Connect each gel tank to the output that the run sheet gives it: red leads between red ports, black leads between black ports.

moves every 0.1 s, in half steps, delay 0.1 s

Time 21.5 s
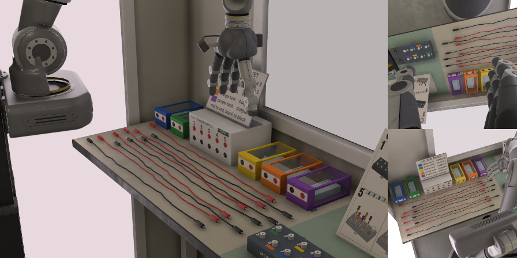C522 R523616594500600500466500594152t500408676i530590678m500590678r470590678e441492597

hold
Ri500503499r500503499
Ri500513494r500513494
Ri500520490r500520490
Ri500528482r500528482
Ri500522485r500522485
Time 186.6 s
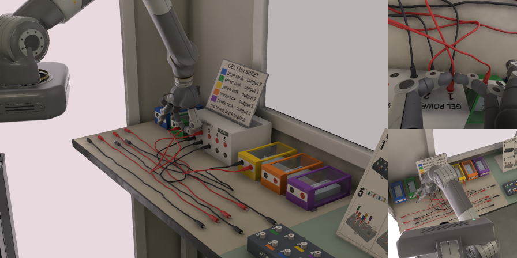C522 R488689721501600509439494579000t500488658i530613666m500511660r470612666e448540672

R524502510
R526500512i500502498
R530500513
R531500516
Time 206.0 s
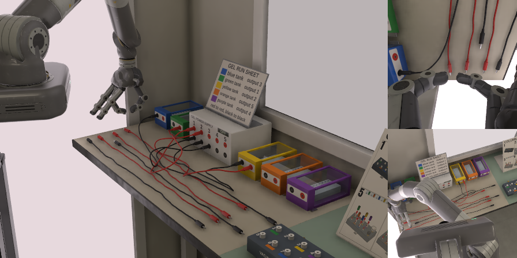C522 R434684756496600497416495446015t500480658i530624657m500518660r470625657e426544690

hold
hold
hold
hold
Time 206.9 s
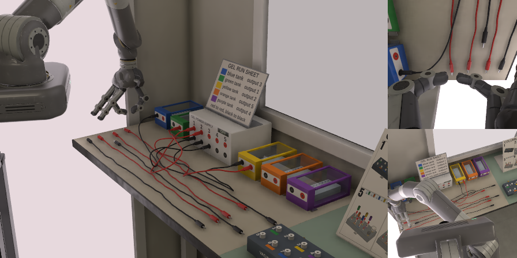C522 R434685758496600497416496446015t500480658i530624657m500518660r470625657e427545691

R500516500
R500532500500498500500
R500542500
R502544500
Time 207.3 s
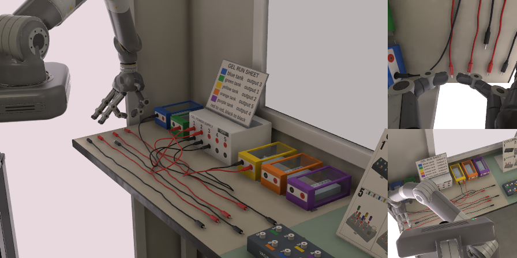C522 R434690758496600497416495445015t500480658i530624657m500518660r470625657e427548692

R500544498
R500540500
R500534500
R500530498
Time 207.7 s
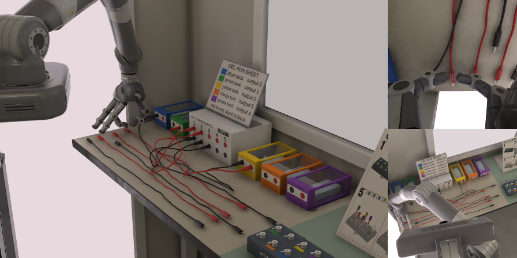C522 R434699758496600497416495445015t500480658i530624657m500518660r470625657e428556694

R500526500
R500524500e494518507
R500516500
R500506498
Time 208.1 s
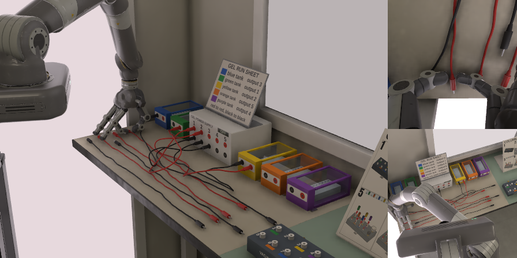C522 R435705758496600497416496445015t500480658i530624657m500518660r470625657e427560696

hold
hold
Rt500504501m500495500
hold
Rt500504501m500495500
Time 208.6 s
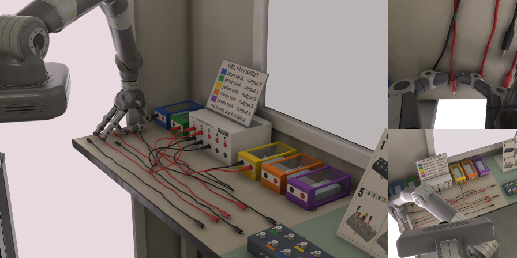C522 R435705758497600498416496445012t500481658i530624657m500516661r470625657e427561696

Rt500504500m500494499
Rt500504500m500494500
Rt500504500m500495500
Rt500500499m500498499
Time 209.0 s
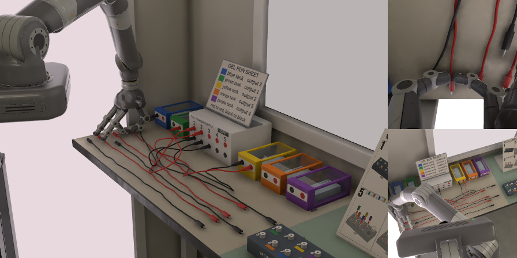C522 R435705758497600498416496445002t500485658i530624657m500510661r470625657e427561696

Rt500503498i500497503m500494496r500498502
Rt500505497i500493506m500491494r500494505
Rt500506497i500493506m500490495r500492507
R499498498t500503499i500492506m500495498r500492507
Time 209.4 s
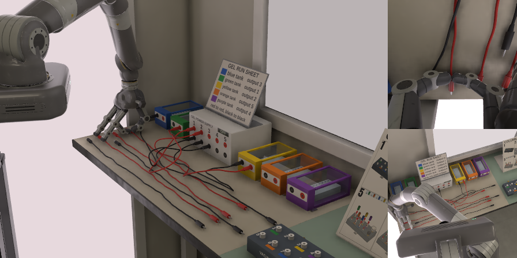C522 R435705758497600498416496445000t500485657i530621660m500509659r470622659e427561696

R500484498i500492506r500493506
R500468500t500503499i500492506m500495498r500495504
R500460500i500492505m500494497r500497502
R500462500t500504498i500493504r500498501
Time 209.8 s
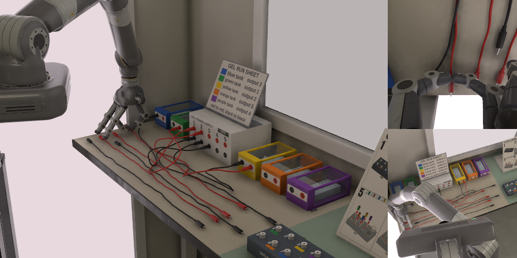C522 R434702757496600497416495445000t500486657i530613666m500508660r470616665e427558695

R500478500t500505498i500494504m500493496r500499501
Ri500493504m500492495r500500499
Rt500506497i500492504m500491495r500501500
Rr500499500
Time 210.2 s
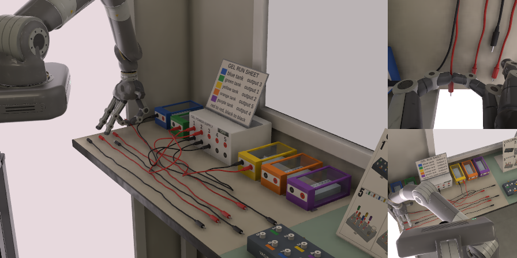C522 R435696758496600497416496445000t500487658i530604672m500508660r470609669e427554694

R500498498i500494503
R506492493500502500500i500496502m500490494r500497502
R511484486498508501500i500496502r500493504
R519476480494524509500
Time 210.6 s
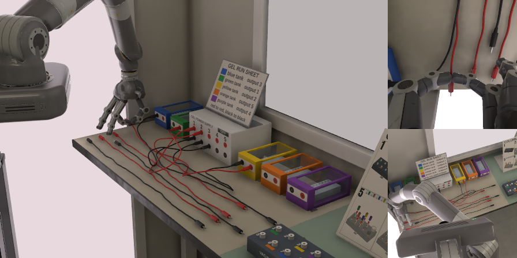C522 R435695757496600497416495447000t500487658i530597675m500508660r470608670e427553693

R526470475488542516500r500496502
R534464469487556522500r500497502
R539458466488564524500r500497502
R544458463492566527500
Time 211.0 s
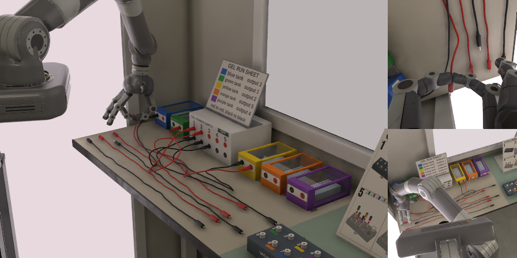C522 R441688751482598493404481479000t500487658i530595676m500508660r470602674e434551689

R547462468493564529500r500499500e559488450
R545472476497564530500
R540482487501564529500
R531500501506564528500r500498501
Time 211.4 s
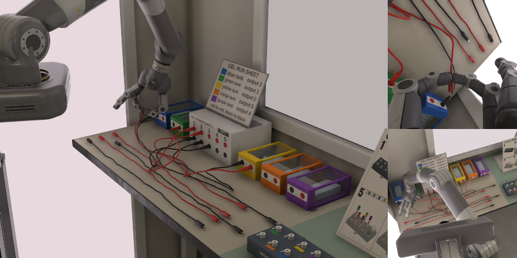C522 R450681745461592504412461527000t500487658i530595676m500508660r470599675e447548678

R523514516508564527500
R509526531513560524500
R499536539514554520500
R492538541511538513500
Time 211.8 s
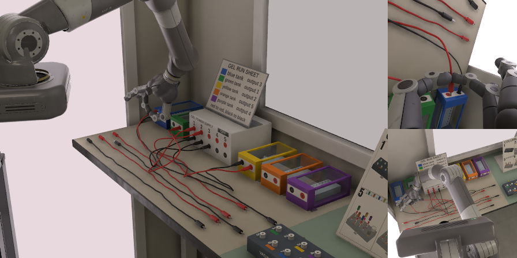C522 R454684750452582531442444559000t500487658i530595676m500508660r470598676e460553668

R488536542507520506500
R487532538503508503500
R489526530
R495520519
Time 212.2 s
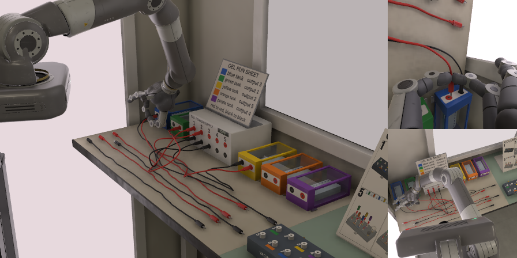C522 R452691759453578541454439564000t500487658i530595676m500508660r470597676e463563668

R500516510
R504516507e497514505
R507514506e496514507
Re497506505
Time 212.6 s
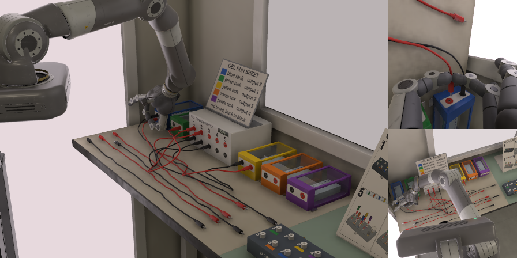C522 R452695762453578541454439564000t500487658i530595676m500508660r470597676e462568670

hold
hold
R506500501
R509500504
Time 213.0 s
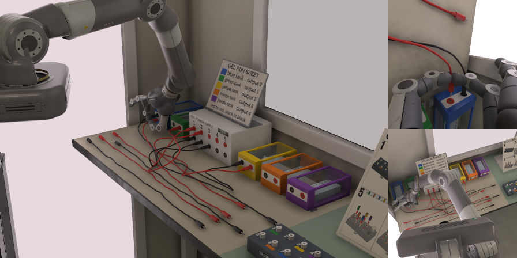C522 R453696762453578541454439564000t500487658i530595676m500508660r470597676e461569671

R511500507
R509500506502500499500
R507500506503502497500
R507500506503502497500
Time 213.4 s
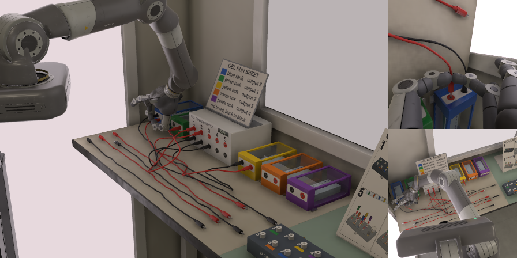C522 R455696763453578542454438564000t500487658i530595676m500508660r470597676e461570671

R507498506503502497500
R505498503503502495500
hold
hold
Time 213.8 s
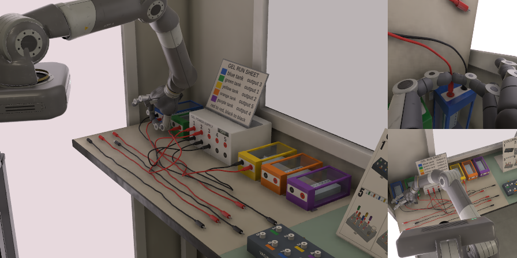C522 R456696764456579544452439563000t500487658i530595676m500508660r470597676e462569671

R502498500
hold
R504498501500502498500t500507497m500489494r500499500
R506498501503504495500t500507496m500489493
R509498504508504492500m500488493
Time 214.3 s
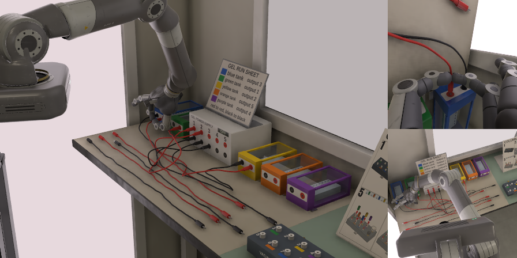C522 R456696764457579544453439563000t500487658i530595676m500508660r470597676e462569671

R513498505508504492500t500508496r500498500
R513496505
R515496506503502497500
R519496508
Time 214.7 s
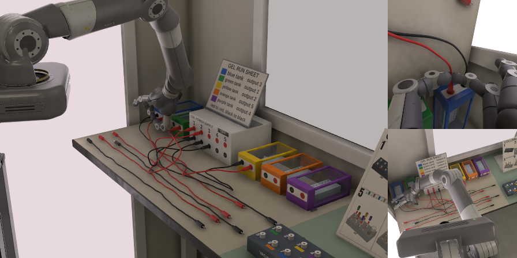C522 R457696765461579548452438562000t500487658i530595676m500508661r470594676e463568668

R521496507
R521496507
R525496508501500496500
hold
